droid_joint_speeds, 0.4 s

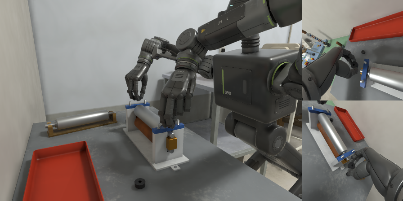R joints 136 59 -114 123 -91 55 -145, 462 -174 131, 0 1 -100, 85 52 0, 20, tips 15 30 124, 24 65 125, 6 66 125, -10 42 56, -22 42 51. L joints 145 27 -123 114 90 -83 116, 490 151 144, 0 -1 -100, -77 -64 0, 20, tips 17 -30 124, 24 -66 125, 6 -64 124, -11 -43 56, -22 -42 51. Torso joints 179. Base. Camera 738 584 340, -39 -88 -27, -92 40 0

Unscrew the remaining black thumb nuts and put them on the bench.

[-0.23, 0.26, -0.29, 0.16, -0.94, 0.17, 1.05, 0.94, 0.000, 0.000, 0.000, 0.000, 0.000, 0.000, 0.000, 0.000, 0.000, 0.000, 0.000, 0.000, 0.000, 0.000, 0.000, -0.49, 0.46, -0.02, -0.23, -0.65, 0.41, -0.72, 0.95, 0.000, 0.000, 0.000, 0.000, 0.000, 0.000, 0.000, 0.000, 0.000, 0.000, 0.000, 0.000, 0.000, 0.000, 0.000, -0.002, 0.000, 0.000, 0.000]
